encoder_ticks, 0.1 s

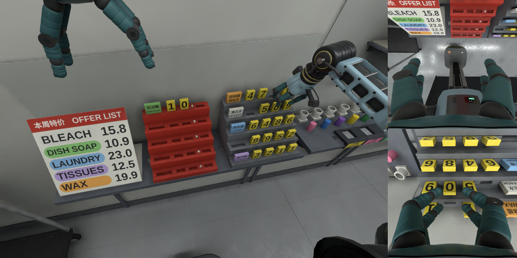R joints 51 67 -39 87 -109 81 101, 563 -452 1041, 39 0 -92, 0 100 0, 35, tips 19 -26 131, 19 26 131, -19 27 131, -19 -27 131. L joints 153 15 -123 78 -31 97 -41, 418 67 1319, 0 0 -100, 0 -100 0, 112, tips 19 66 131, 19 -66 131, -19 -66 131, -19 66 131. Torso joints 753. Base. Head -11 49. Camera 130 -18 1451, 65 -13 -75, -20 -98 0
2628,2816,1609,3038,803,2968,3196,35,19,-26,131,19,26,131,-19,27,131,-19,-27,131,3790,2217,653,2933,1700,3157,1577,112,19,66,131,19,-66,131,-19,-66,131,-19,66,131,753,0,0,2048,1917,2601

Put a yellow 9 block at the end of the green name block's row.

2618,2829,1617,2941,827,2933,3094,36,19,-26,131,19,26,131,-19,27,131,-19,-27,131,3790,2217,653,2932,1700,3157,1576,112,19,66,131,19,-66,131,-19,-66,131,-19,66,131,753,0,0,2048,1918,2600
